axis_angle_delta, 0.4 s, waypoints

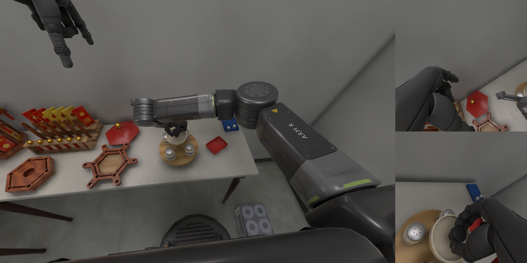R 474 50 168, 0 0 -100, 68 -73 0, 24, tips 16 27 124, 23 67 125, 5 66 125, -10 40 64, -21 39 57. L 439 223 523, 0 0 -100, -100 0 0, 72, tips 15 12 123, 15 -105 124, 6 -43 74, -10 -40 66, -21 -39 60. Base. Head -6 50. Camera 73 -5 652, 63 -7 -78, -10 -99 0

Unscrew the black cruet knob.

right position: 0.0 0.0 0.0; rotation: -0.01 -0.01 1.00 48.0; gripper: 1.0; thumb: -0.1 1.5 -0.4; index: -0.1 -0.5 -0.1; middle: 0.0 -0.8 -0.3; ring: 0.0 0.0 -0.5; little: 0.0 0.0 -0.3
left position: 0.0 0.0 0.0; rotation: 0.92 0.36 -0.14 0.3; gripper: 7.2; thumb: 0.0 0.0 0.0; index: 0.0 0.0 0.1; middle: 0.0 0.0 0.0; ring: 0.0 0.0 0.0; little: 0.1 0.0 0.0
base: 0.0 0.0 0.0
head: 0.0 -0.1
